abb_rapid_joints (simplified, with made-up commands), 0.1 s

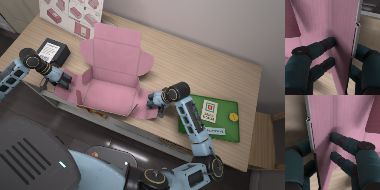R joints 31 53 -31 113 81 -92 -49, 428 -195 33, -1 39 -92, -1 92 39, 0, tips 19 -12 129, 19 2 129, -19 2 129, -19 -12 130. L joints 24 58 -23 112 84 -92 -56, 426 245 33, 0 -40 -92, 0 92 -40, 0, tips 18 13 129, 19 -1 130, -19 -1 128, -19 12 130. Torso joints 613. Base. Camera 123 -167 862, 38 3 -92, 22 -97 6
T_ROB_R: MoveAbsJ [31.0,52.8,-30.9,113.1,80.6,-92.2,-49.1], v10, fine, tool0;
T_ROB_R: g_MoveTo 0.0;
T_ROB_R: Set_thumb [18.7,-11.8,129.4];
T_ROB_R: Set_index [18.6,2.1,128.6];
T_ROB_R: Set_middle [-18.6,2.0,129.0];
T_ROB_R: Set_ring [-18.6,-11.7,129.8];
T_ROB_L: MoveAbsJ [24.2,58.5,-22.8,111.5,84.4,-91.7,-56.0], v10, fine, tool0;
T_ROB_L: g_MoveTo 0.0;
T_ROB_L: Set_thumb [18.3,12.6,129.5];
T_ROB_L: Set_index [18.6,-1.4,129.9];
T_ROB_L: Set_middle [-18.6,-1.3,127.6];
T_ROB_L: Set_ring [-18.6,12.2,130.3];
Set_torso [613.2];
Set_base [0.0,0.0,0.0];

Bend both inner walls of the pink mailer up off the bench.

T_ROB_R: MoveAbsJ [40.7,48.2,-36.6,115.0,76.0,-102.3,-40.6], v400, fine, tool0;
T_ROB_R: Set_thumb [18.7,-1.4,124.8];
T_ROB_R: Set_index [18.6,-14.0,119.0];
T_ROB_R: Set_middle [-18.6,-14.8,118.2];
T_ROB_R: Set_ring [-18.6,7.8,120.0];
T_ROB_L: MoveAbsJ [34.5,54.7,-28.8,114.7,78.9,-101.6,-47.4], v500, fine, tool0;
T_ROB_L: Set_thumb [18.3,2.1,124.8];
T_ROB_L: Set_index [18.6,19.3,117.0];
T_ROB_L: Set_middle [-18.6,10.7,120.2];
T_ROB_L: Set_ring [-18.6,-7.9,120.2];
Set_base [-0.1,0.0,0.0];
